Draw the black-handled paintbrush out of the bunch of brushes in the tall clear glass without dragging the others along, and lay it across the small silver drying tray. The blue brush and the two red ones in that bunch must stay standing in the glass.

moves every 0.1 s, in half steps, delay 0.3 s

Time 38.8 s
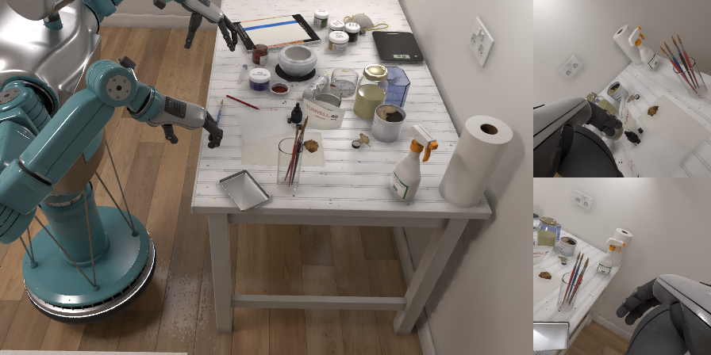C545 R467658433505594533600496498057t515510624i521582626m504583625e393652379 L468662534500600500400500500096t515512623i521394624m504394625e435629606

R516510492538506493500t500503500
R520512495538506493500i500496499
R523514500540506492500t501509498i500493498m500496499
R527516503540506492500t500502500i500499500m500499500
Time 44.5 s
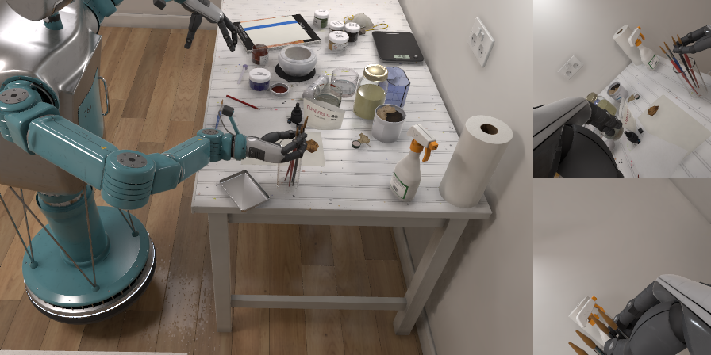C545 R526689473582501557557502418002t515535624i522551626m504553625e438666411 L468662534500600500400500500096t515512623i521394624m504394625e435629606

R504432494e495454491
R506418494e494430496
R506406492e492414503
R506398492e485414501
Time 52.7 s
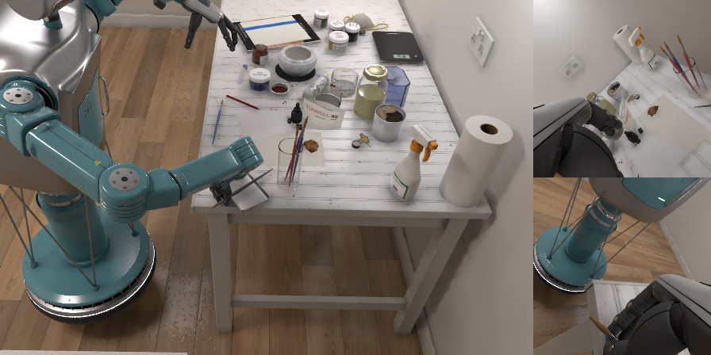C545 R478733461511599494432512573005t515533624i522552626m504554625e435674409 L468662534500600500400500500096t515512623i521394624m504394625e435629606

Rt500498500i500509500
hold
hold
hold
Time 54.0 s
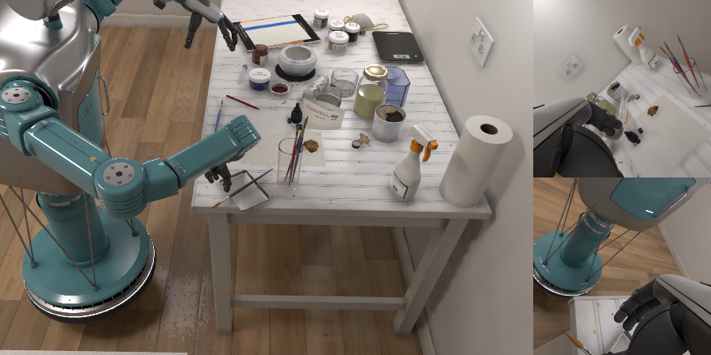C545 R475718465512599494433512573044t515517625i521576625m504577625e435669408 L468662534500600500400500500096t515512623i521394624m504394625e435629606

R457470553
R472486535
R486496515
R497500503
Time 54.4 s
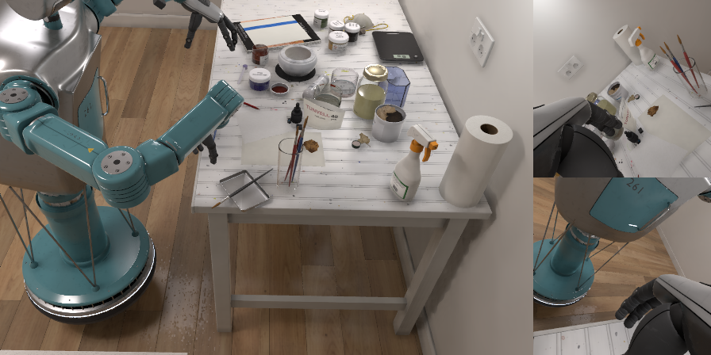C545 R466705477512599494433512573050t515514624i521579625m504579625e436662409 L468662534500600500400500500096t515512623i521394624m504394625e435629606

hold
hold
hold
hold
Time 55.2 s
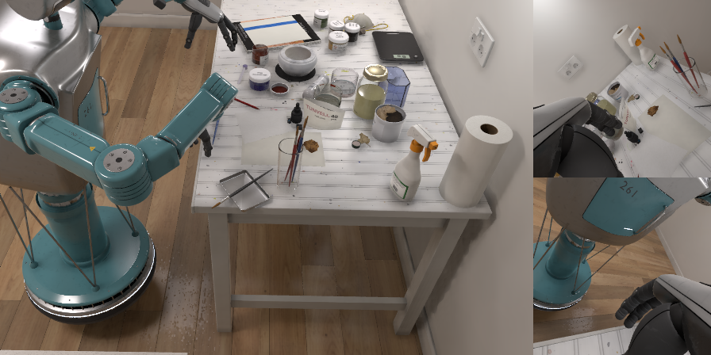C545 R463704480511599494432512573050t515514625i521579625m504579625e437662410 L468662534500600500400500500096t515512623i521394624m504394625e435629606

hold
hold
hold
hold
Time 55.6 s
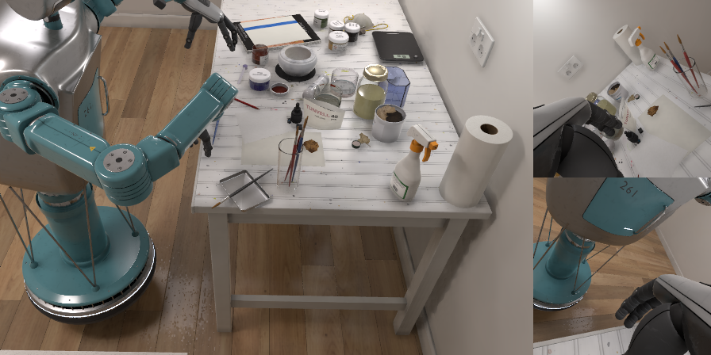C545 R463704480511599494432512573050t515514625i521579625m504579625e437662410 L468662534500600500400500500096t515512623i521394624m504394625e435629606

done
